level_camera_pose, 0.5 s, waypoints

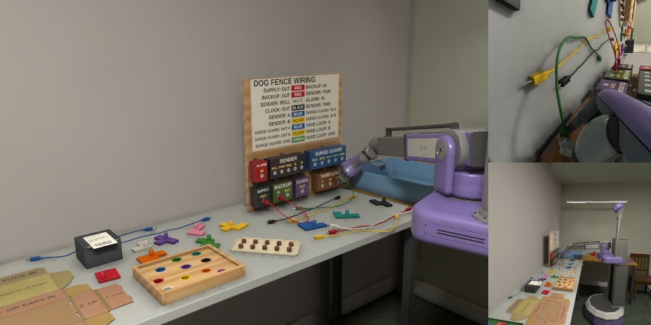R 440 564 2003, -35 68 64, -74 22 -64, 0, tips 16 44 120, 16 64 123, 7 33 71, -8 29 64, -17 31 57. Base. Camera 626, -1 22 97, 100 3 0
R610641751465568564426522436000t500500500i500500500m500500500r500500500l500500500 B500500500

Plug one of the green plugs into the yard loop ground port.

R609641754462568563429522433000t502525486i505468488m500500499r500500499l501500501
